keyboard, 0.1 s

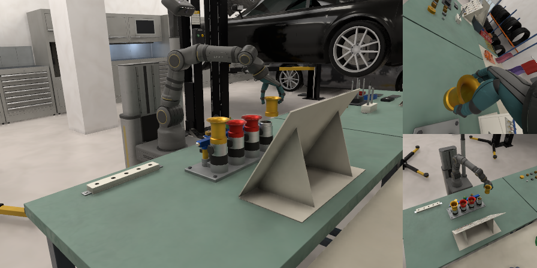R 281 239 1284, 0 100 0, 99 0 14, 56, tips 13 3 104, 18 77 105, 3 66 105. Base. Camera 419, -1 28 96, 100 4 0

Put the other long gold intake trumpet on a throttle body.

> a8 r6 s20 x15
